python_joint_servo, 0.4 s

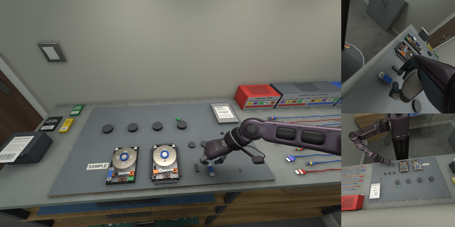R joints 98 66 -121 116 117 -43 -61, 381 -168 883, 1 1 -100, -1 100 1, 10, tips 15 23 90, 15 55 92, 6 37 62, -8 34 55, -18 34 50. Torso joints 645. Base. Camera 133 -7 1372, 73 -3 -68, -5 -100 0
arm.servo_j([1.718, 1.144, -2.107, 2.026, 2.047, -0.746, -1.056])
arm.gripper.move(0.010)
arm.move_thumb(0.015, 0.023, 0.090)
arm.move_index(0.015, 0.055, 0.092)
arm.move_middle(0.006, 0.037, 0.062)
arm.move_ring(-0.008, 0.034, 0.055)
arm.move_little(-0.018, 0.034, 0.050)
torso.move(0.645)
base.move(0.000, 0.000, 0.000)

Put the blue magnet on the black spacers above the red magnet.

arm.servo_j([1.712, 1.147, -2.109, 2.027, 2.042, -0.750, -1.066])
arm.move_thumb(0.015, 0.023, 0.091)
arm.move_little(-0.018, 0.033, 0.050)
base.move(0.000, 0.000, -0.001)
